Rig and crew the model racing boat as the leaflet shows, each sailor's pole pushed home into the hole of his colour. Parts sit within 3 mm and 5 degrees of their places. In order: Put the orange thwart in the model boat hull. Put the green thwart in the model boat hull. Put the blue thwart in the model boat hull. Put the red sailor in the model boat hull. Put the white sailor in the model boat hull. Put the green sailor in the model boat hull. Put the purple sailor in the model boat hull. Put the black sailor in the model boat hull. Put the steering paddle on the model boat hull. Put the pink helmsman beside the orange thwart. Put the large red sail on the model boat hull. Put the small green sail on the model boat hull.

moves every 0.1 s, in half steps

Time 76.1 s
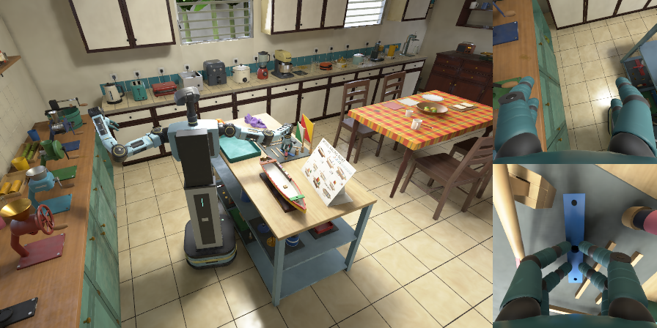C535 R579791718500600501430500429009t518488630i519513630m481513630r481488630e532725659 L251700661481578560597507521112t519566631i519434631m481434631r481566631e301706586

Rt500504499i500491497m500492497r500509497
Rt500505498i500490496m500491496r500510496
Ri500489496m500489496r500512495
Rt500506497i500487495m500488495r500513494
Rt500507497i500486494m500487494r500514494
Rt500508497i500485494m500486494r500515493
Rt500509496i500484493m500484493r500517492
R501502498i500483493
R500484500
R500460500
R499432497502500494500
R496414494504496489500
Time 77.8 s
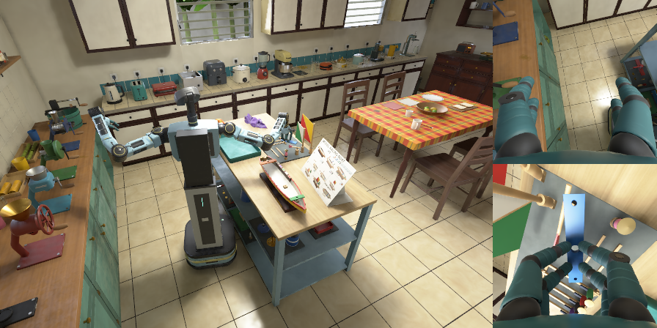C535 R579759715525596514439527425008t518488629i519512630m481513630r481488630e531727644 L251700661481578560597508521112t519566631i519434631m481434631r481566631e301706586

R500376478517488460500
R500396483515490465500
R501422487510492474500
R501452492506496483500
hold
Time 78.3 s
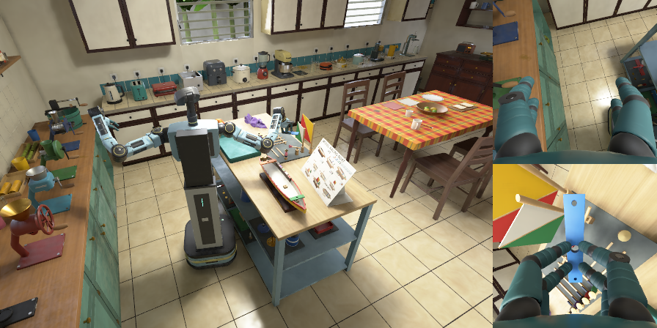C535 R580741712543587524451545425008t518488629i519513630m481513630r481488630e529729638 L251700661481578560597507521112t519566631i519434631m481434631r481566631e301706586

hold
hold
hold
B499503497
B494512487
B488525473
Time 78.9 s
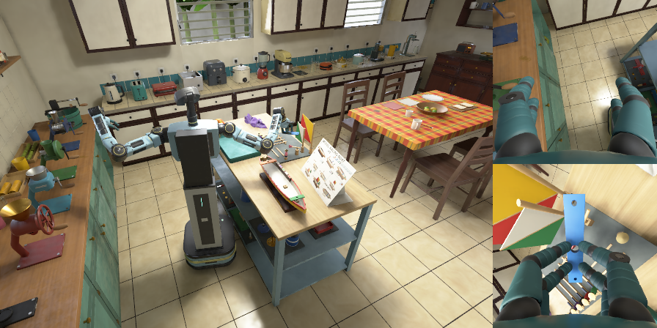C535 R580741709544587523450545426008t518488629i519513630m481513630r481488630e527729634 L251699663482578560598508520112t519566631i519434631m481434631r481566631e299706586

B483538460
B480547450
B478552445
R497498501 B477554443
B478551446
